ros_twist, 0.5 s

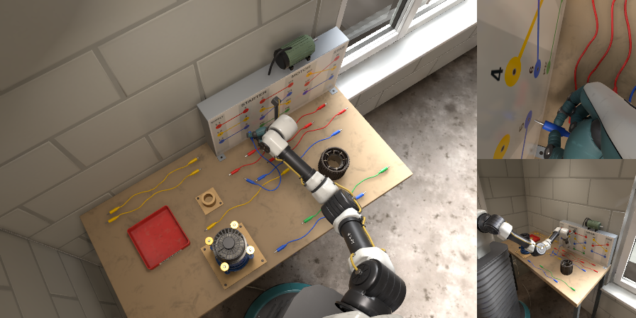R 569 -501 93, 76 40 -51, -28 -50 -82, 1, tips 18 34 106, 19 55 108, 7 45 63, -10 43 56, -22 42 51. Base. Camera 199 32 1418, 25 -30 -92, -84 -54 -5

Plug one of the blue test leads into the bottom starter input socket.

twist: {linear: {x: 0.013, y: -0.004, z: 0.001}, angular: {x: -0.01, y: -0.01, z: 0.00}}
gripper: {position: 0.000}
thumb: {thumb_x: 0.000, thumb_y: 0.000, thumb_z: 0.000}
index: {index_x: 0.000, index_y: 0.000, index_z: 0.000}
middle: {middle_x: 0.000, middle_y: 0.000, middle_z: 0.000}
ring: {ring_x: 0.000, ring_y: 0.000, ring_z: 0.000}
little: {little_x: 0.000, little_y: 0.000, little_z: 0.000}
cmd_vel: {linear: {x: 0.000, y: 0.000}, angular: {z: 0.000}}
